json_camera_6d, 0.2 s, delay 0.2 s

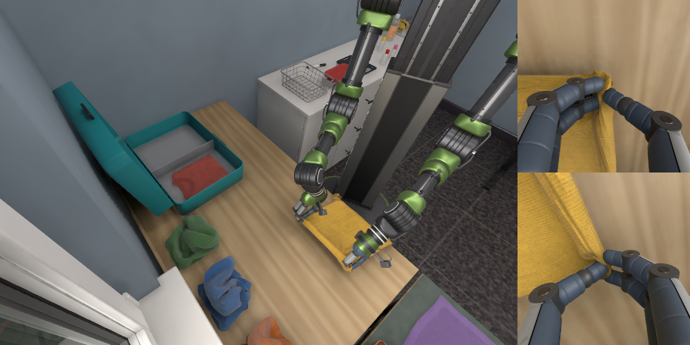R 164 167 1007, -25 74 63, -90 6 -44, 0, tips 0 -5 141, 12 8 144, -12 6 144. L 305 307 898, -25 74 63, -84 16 -52, 0, tips 0 7 142, 12 -9 144, -12 -9 145. Base. Camera 942, 3 -64 -77
{"right": {"position": [0.164, 0.167, 1.007], "rotation": [0.360, 0.672, -0.647, -0.898, 0.062, -0.436], "gripper": 0.000, "thumb": [0.000, -0.005, 0.141], "index": [0.012, 0.008, 0.144], "middle": [-0.012, 0.006, 0.144]}, "left": {"position": [0.305, 0.307, 0.898], "rotation": [0.486, 0.655, -0.578, -0.837, 0.160, -0.523], "gripper": 0.000, "thumb": [0.000, 0.007, 0.142], "index": [0.012, -0.009, 0.144], "middle": [-0.012, -0.009, 0.145]}, "base": [0.000, 0.000, 0.000]}

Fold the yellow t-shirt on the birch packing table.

{"right": {"position": [0.163, 0.168, 1.008], "rotation": [0.361, 0.672, -0.647, -0.898, 0.062, -0.436], "gripper": 0.000, "thumb": [0.000, 0.018, 0.126], "index": [0.012, -0.012, 0.134], "middle": [-0.012, -0.012, 0.134]}, "left": {"position": [0.304, 0.308, 0.898], "rotation": [0.484, 0.656, -0.579, -0.838, 0.158, -0.522], "gripper": 0.000, "thumb": [0.000, -0.017, 0.126], "index": [0.012, 0.012, 0.133], "middle": [-0.012, 0.011, 0.134]}, "base": [0.096, -0.044, -0.002]}
